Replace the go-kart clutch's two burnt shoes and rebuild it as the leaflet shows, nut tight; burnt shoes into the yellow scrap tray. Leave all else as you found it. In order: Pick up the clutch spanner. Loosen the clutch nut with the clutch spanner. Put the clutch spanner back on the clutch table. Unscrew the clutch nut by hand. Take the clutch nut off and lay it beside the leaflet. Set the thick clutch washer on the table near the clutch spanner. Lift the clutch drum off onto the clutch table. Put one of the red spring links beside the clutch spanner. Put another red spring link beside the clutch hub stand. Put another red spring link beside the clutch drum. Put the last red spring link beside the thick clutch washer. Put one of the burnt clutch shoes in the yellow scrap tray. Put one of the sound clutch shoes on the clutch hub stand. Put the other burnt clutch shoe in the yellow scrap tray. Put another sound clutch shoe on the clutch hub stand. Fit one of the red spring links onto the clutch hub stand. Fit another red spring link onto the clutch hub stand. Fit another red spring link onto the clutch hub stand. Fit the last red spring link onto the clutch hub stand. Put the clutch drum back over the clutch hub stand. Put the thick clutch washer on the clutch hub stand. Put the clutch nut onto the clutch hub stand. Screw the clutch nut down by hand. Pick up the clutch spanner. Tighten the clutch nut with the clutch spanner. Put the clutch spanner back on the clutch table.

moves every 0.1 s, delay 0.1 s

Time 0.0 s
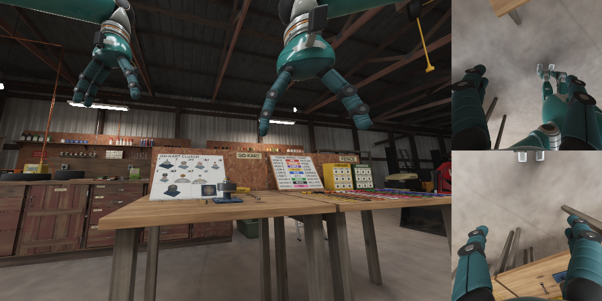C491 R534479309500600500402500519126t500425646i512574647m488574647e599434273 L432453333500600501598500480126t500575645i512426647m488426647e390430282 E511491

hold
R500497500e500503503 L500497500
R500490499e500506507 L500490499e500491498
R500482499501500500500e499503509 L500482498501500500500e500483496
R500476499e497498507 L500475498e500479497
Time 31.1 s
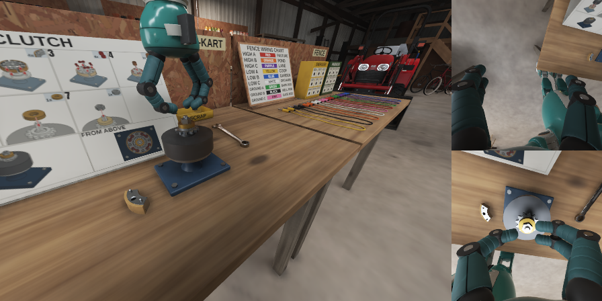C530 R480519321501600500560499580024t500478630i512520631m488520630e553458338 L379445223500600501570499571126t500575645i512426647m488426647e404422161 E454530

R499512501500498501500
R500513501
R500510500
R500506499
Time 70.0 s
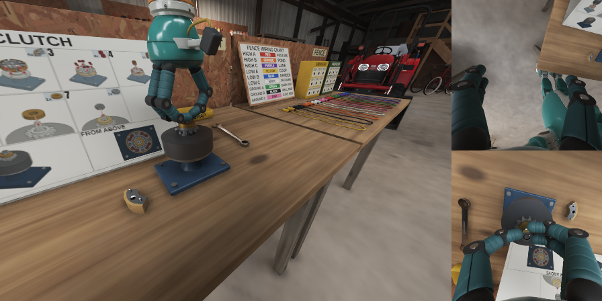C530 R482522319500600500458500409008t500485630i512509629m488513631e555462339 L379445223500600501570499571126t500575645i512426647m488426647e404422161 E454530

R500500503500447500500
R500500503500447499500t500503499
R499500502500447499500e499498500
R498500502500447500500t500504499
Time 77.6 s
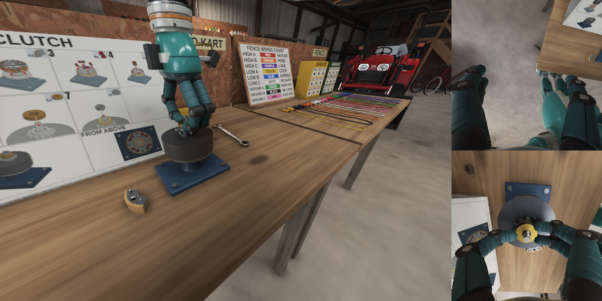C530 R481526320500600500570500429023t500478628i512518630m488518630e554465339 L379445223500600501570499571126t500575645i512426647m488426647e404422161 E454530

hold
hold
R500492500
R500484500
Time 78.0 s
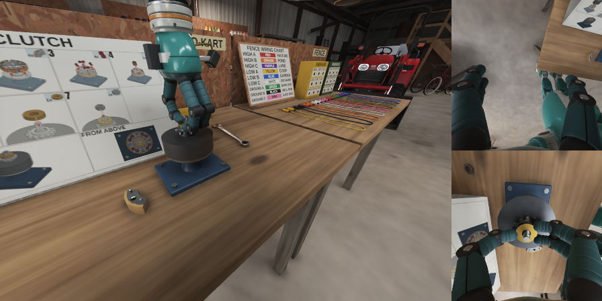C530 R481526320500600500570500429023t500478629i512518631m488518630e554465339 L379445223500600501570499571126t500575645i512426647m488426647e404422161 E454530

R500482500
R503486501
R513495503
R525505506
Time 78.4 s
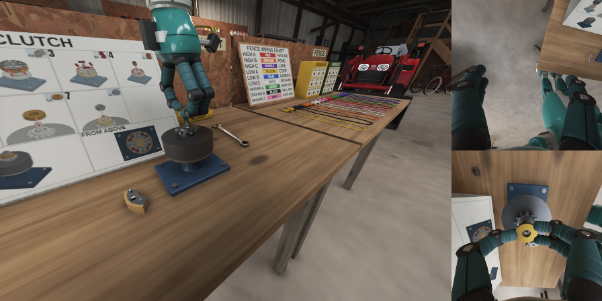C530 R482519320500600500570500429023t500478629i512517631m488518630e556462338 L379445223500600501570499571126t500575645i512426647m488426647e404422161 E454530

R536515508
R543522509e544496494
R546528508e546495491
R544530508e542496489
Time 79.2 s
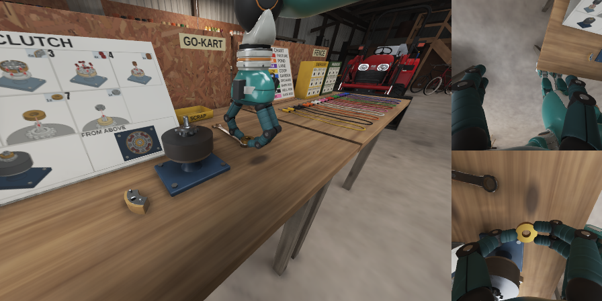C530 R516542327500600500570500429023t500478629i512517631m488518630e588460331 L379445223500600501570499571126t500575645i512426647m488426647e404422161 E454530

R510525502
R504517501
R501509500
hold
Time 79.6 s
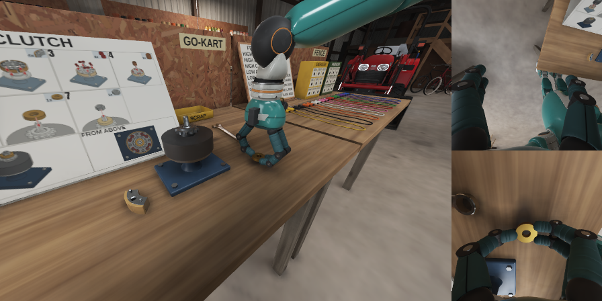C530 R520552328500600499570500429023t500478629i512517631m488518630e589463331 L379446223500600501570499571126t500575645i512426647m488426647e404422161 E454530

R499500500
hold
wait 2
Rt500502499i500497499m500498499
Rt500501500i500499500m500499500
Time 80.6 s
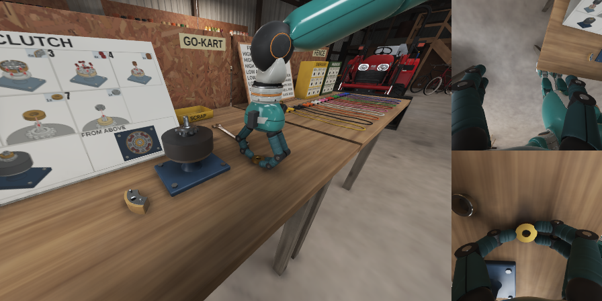C530 R520552328500600499570500429028t500475629i512520631m488520630e589463331 L379446223500600501570499571126t500575645i512426647m488426647e404422161 E454530

R496480498t500490504i500517506m500516507
R492476498t500487512i500519514m500518515
R484471497t500476515i500522513m500521513
R476469497500501500500t500473511i500526508m500527508
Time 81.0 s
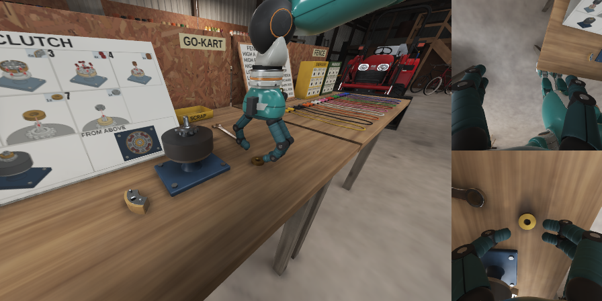C530 R517542327500600500571500430060t500462638i512539642m488539642e588460331 L379445223500600501570499571126t500575645i512426647m488426647e404422161 E454530

R470471497t500478504i500518503m500519503
R467473497i500514501m500514501
R465474497t500495500m500507500e467500510
R465474496501500499500t500498500
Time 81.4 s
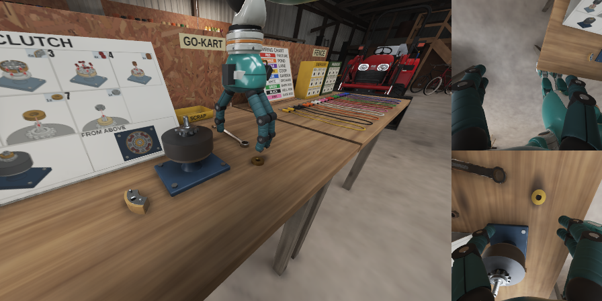C530 R504529326500600500570500429109t500436645i512563647m488562647e576460336 L379446223500600501570500571126t500575645i512426647m488426647e404422161 E454530

R466474495
R467475494
R471479493
R474484492
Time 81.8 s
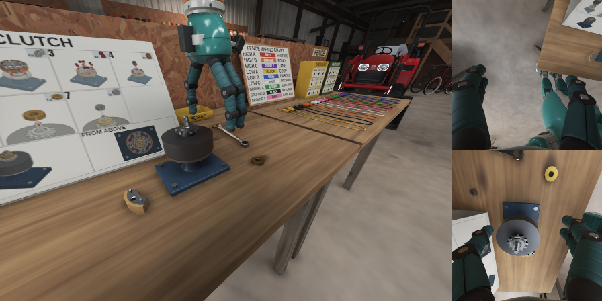C530 R490518323501600500571500429113t500434646i512565647m488564647e561460338 L379445223500600501570500571126t500575645i512426647m488426647e404422161 E454530

R480495493
R486506494
R492518496
R496525498500500501500
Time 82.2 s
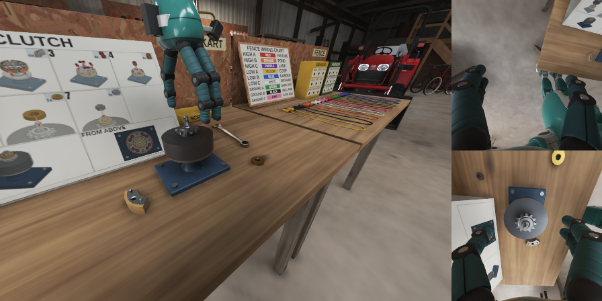C530 R482518320501600500570500429113t500434646i512565647m488564647e554462338 L379445223500600501570500571126t500575645i512426647m488426647e404422161 E454530

R499525499
R500520499
R500516500
R500514500
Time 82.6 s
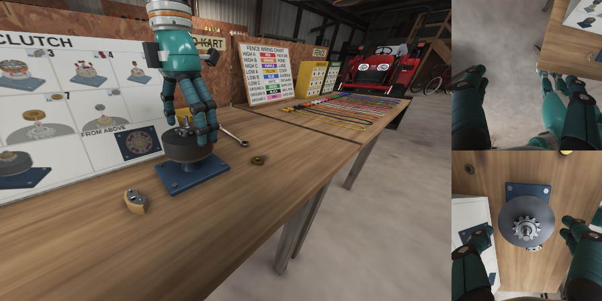C530 R481528320500600500570500429113t500434646i512565647m488564647e553467339 L379445223500600501570499571126t500575645i512426647m488426647e404422161 E454530

R500509500
hold
hold
hold
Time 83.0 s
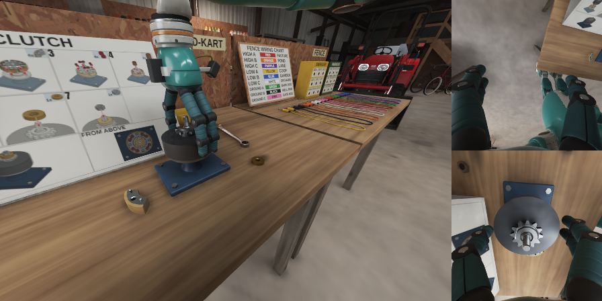C530 R481531320500600500570500429113t500434646i512565647m488564647e553468339 L379445223500600501570499571126t500575645i512426647m488426647e404422161 E454530

Rt500509500i500492500m500492500
Rt500513500i500489500m500488500
Ri500489500m500489500
Rt500503500i500495500m500496500
Rt500500502i500498501
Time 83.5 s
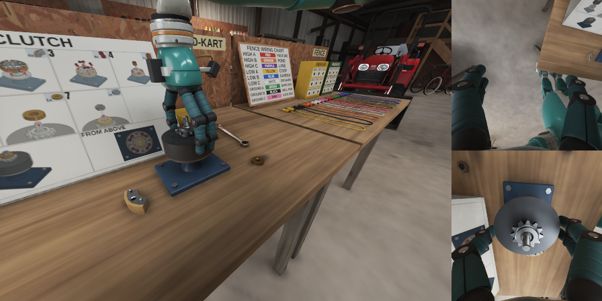C530 R481531320500600500570500429095t500443645i512556647m488555647e553468339 L379445223500600501570499571126t500575645i512426647m488426647e404422161 E454530

Rt500511502i500491501m500491501
Rt500521501i500485501m500484501
Ri500485501
R500495500t500524499i500481500m500480500
R500485500i500480500e500489500
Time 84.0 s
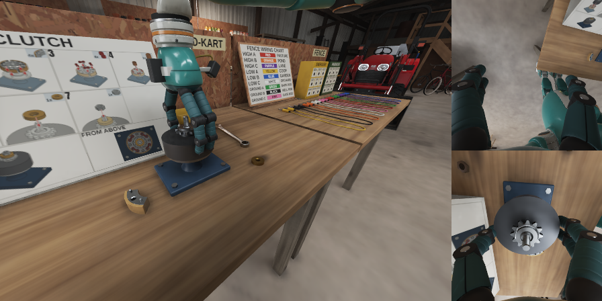C530 R481530320500600500570500429093t500444647i512555647m488554647e553468339 L379445223500600501570499571126t500575645i512426647m488426647e404422161 E454530

R500476500
R500471500
R499472500
R499474500
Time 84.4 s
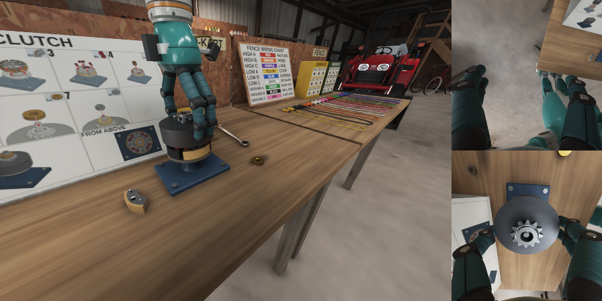C530 R481521320500600500570500429092t500445646i512554647m488554647e554462338 L379445223500600501570499571126t500575645i512426647m488426647e404422161 E454530

R499476499
R497479496
R491483487
R484490474
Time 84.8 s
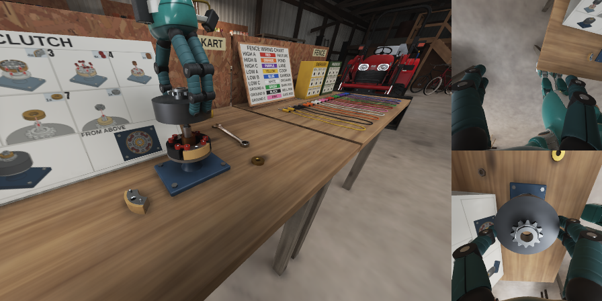C530 R480511319500600501570500429092t500445646i512554647m488554647e551458338 L379445223500600501570500571126t500575645i512426647m488426647e404422161 E454530

R478498463
R474507458e459504495
R473516458e458507492
R474523459e459513490
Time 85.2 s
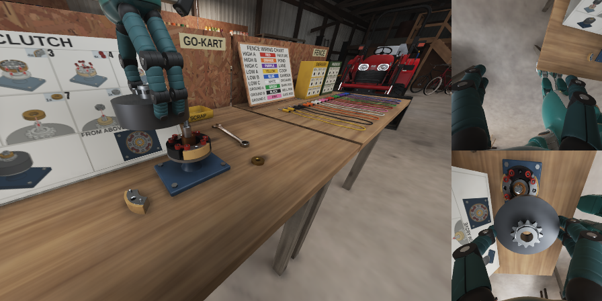C530 R470512302500600500570500429092t500445646i512554647m488554647e534460336 L379445223500600501570500571126t500575645i512426647m488426647e404422161 E454530

R475527462e461516488
R477532464e463520486
R477534466e466521484
R477536468e468522482
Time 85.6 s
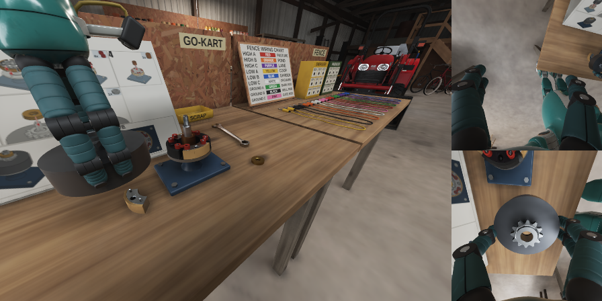C530 R459525286501600500570500429092t500445646i512554647m488554647e517468329 L379445223500600501570500571126t500575645i512426647m488426647e404422161 E454530

R481535473e473522483
R485530479e480519486
R490525487e488515490
R495519494e495511494
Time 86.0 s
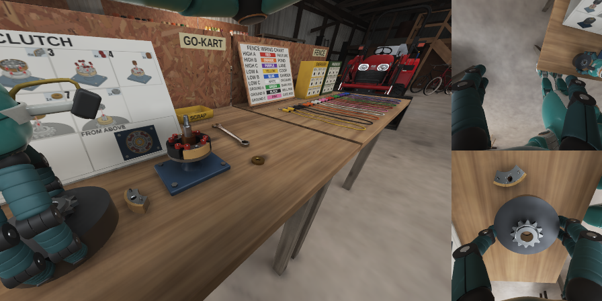C530 R451540275501600500570500429092t500445646i512554647m488554647e507477323 L379445223500600501570499571126t500575645i512426647m488426647e404422161 E454530

R499511499
hold
R500500500
R500499500
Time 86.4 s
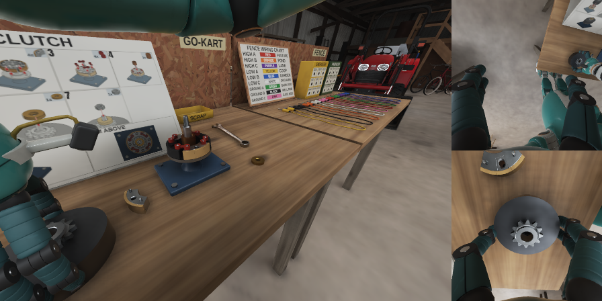C530 R451545274500600500570500429092t500445646i512554647m488554647e507479322 L379445223500600501570499571126t500575645i512426647m488426647e404422161 E454530

hold
R500500500t500512500i500490500m500490500
Rt500501500i500500501m500500501
Rt500499500i500502500m500502500
Rt500498500i500503500m500503500
R500500500500499500500t500497500i500503500m500503500
Rt500494500i500505500m500505500
R500496500
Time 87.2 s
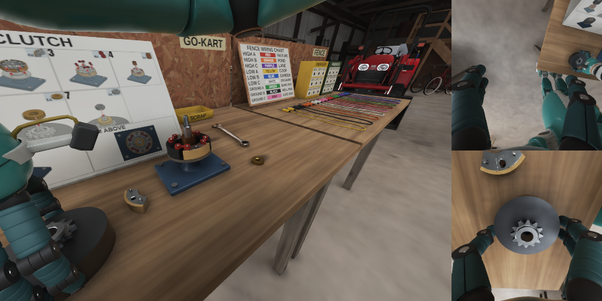C530 R451545274500600500571500430100t500441646i512558647m488558647e507479322 L379445223500600501570499571126t500575645i512426647m488426647e404422161 E454530

R500489501i500502499
R500485501t500500499i500501499
R500484500
R500488499
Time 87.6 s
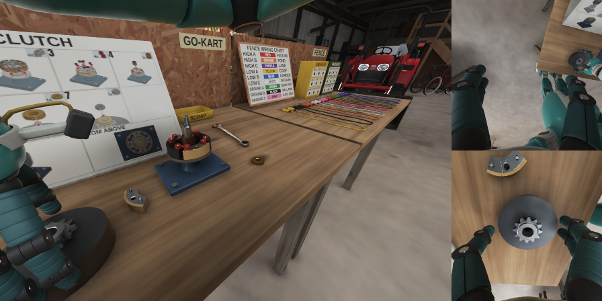C530 R451540274500600500571500430107t500437646i512561647m488561647e507476323 L379445223500600501570499571126t500575645i512426647m488426647e404422161 E454530

hold
hold
hold
R504491505500497500500t500509500i500491500m500493499
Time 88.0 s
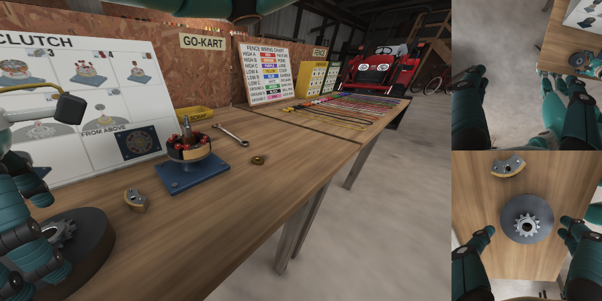C530 R451538274500600500571500430107t500437645i512562647m488561647e507475323 L379445223500600501570499571126t500575645i512426647m488426647e404422161 E454530

R509481511500494500500t500513500i500488500m500490499
R515475520500492500500i500488500m500489500
R522475528500490500500t500506500i500488498m500488498
R525478535500489500500t500504500i500488493m500487494
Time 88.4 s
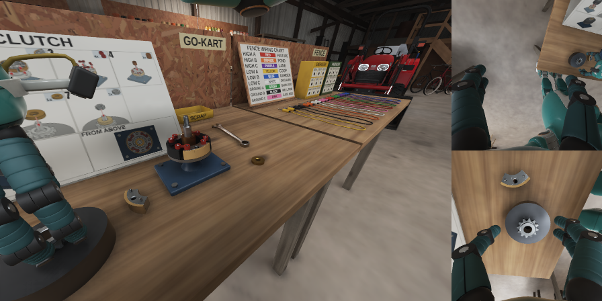C530 R456529281500600500578500437084t500449645i512549646m488550646e516469329 L379445223500600501570499571126t500575645i512426647m488426647e404422161 E454530

R527482538499488499500t500504500i500494497
R528485540499488499500t500507497i500495494m500495494
R526486540500488500500t500508493i500498497
R523484538501488500500t500500501i500497499m500498499e538485509
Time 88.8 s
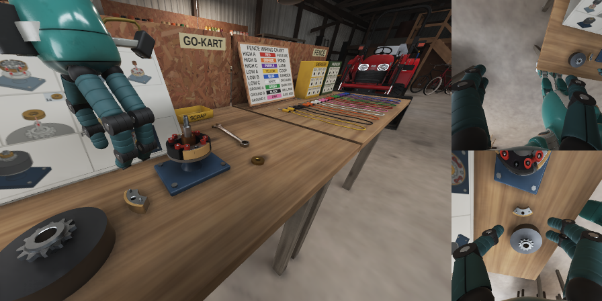C530 R467522298500600500588500452065t500456644i512539640m488538639e535465336 L379445223500600501570499571126t500575645i512426647m488426647e404422161 E454530

R520482533500488499500t500506503i500494499m500494499
R514485525500490499500t500503496i500500499m500501500
R508491516500493499500t500506497i500499499m500499499
R503495508t500508496i500496499m500496499
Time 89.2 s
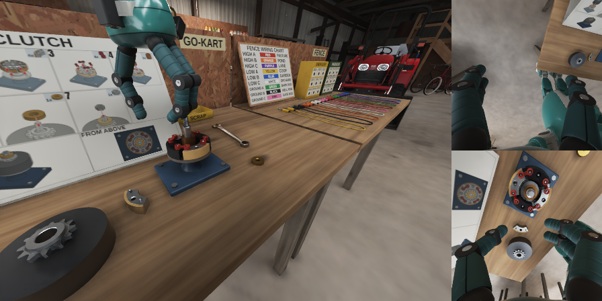C530 R475515311500600500594500467057t500461641i512536639m488536638e545460338 L379445223500600501570499571126t500575645i512426647m488426647e404422161 E454530

R501498502500499500500t500499498i500501500m500501500
Rt500497497i500503500m500503501
hold
R500500501500502500500t500500496i500498494m500498494
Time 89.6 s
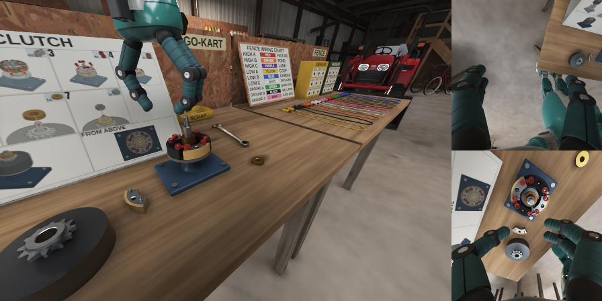C530 R476514312500600500595500469057t500462638i512536638m488536639e546460338 L379445223500600501570499571126t500575645i512426647m488426647e404422161 E454530

R502498503500509500500t500511492i500489492m500489492
R505497505501517500500t500512493i500489494m500489494
R511501509501527500500i500490497m500490497
R516506513500536500500
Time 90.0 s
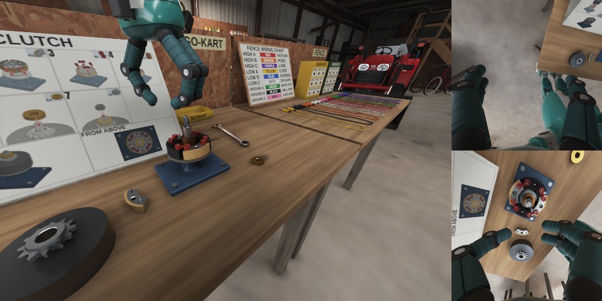C530 R477514313500600500588500452038t500472631i512527631m488527631e549459338 L379445223500600501570499571126t500575645i512426647m488426647e404422161 E454530

R520510514500541500500t500502499
R522514511500541500500t500502500i500499500e525499500
R521522507500540500500t500503500e523501500
R518527503501537500500t500502500
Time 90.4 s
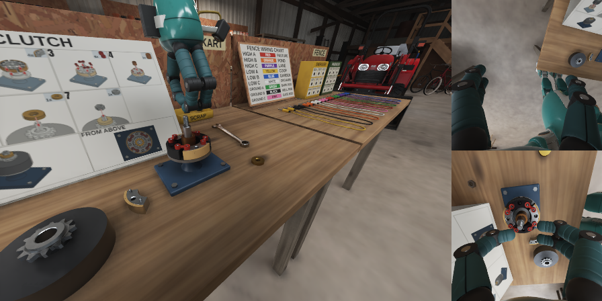C530 R486519319500600500544500410030t500475629i512523631m488522631e559459338 L379445223500600501570499571126t500575645i512426647m488426647e404422161 E454530

R512526500500529500500
R506520499500519500500
R503512499500509500500
R501504499500503500500
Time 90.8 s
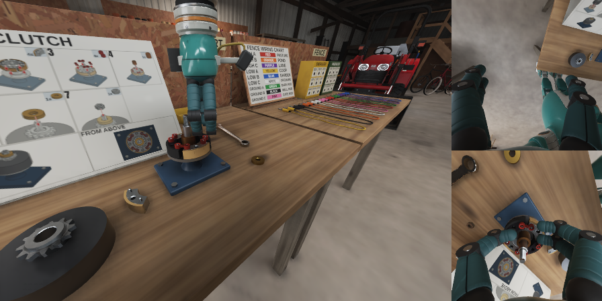C530 R491529319501600500507500400029t500476629i512523631m488522631e562463338 L379445223500600501570499571126t500575645i512426647m488426647e404422161 E454530

R500500500
hold
hold
R501503501
R501507502
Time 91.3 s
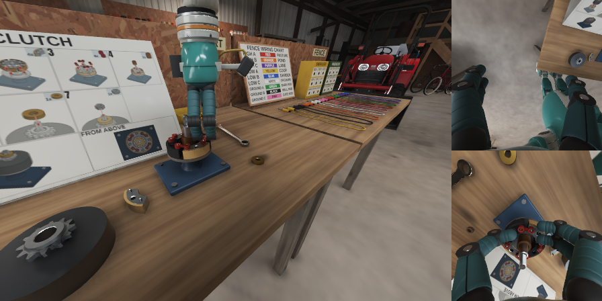C530 R491529319500600500506500400029t500476629i512523631m488522631e562463338 L379445223500600501570499571126t500575645i512426647m488426647e404422161 E454530

R501509501
R500507500
R500504500
hold
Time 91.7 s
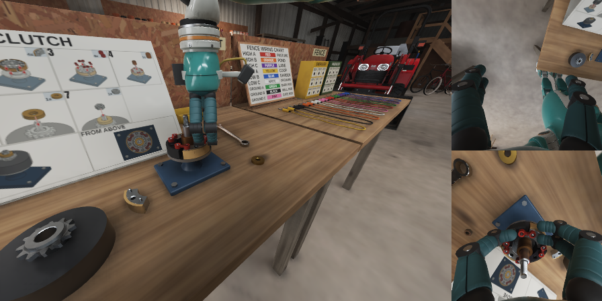C530 R491533319501600500506500400029t500476629i512523631m488522631e562464338 L379445223500600501570499571126t500575645i512426647m488426647e404422161 E454530

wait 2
Rt500508500i500495500m500495500
Rt500510500
Rt500503500i500495500m500495500
Rt500497500i500495500m500499500
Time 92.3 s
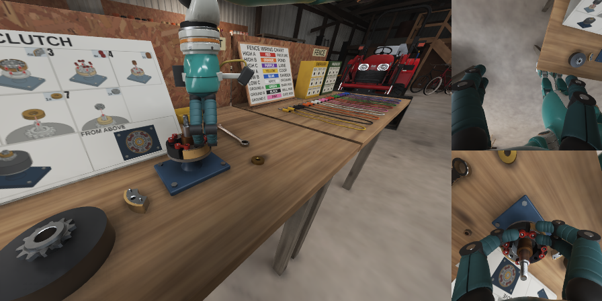C530 R491533319500600500506500400021t500481630i512519631m488521631e562464338 L379445223500600501570499571126t500575645i512426647m488426647e404422161 E454530

Ri500495500
R500501500t500501498i500500499m500499499
Rt500505498i500499499m500496499
Rm500496499
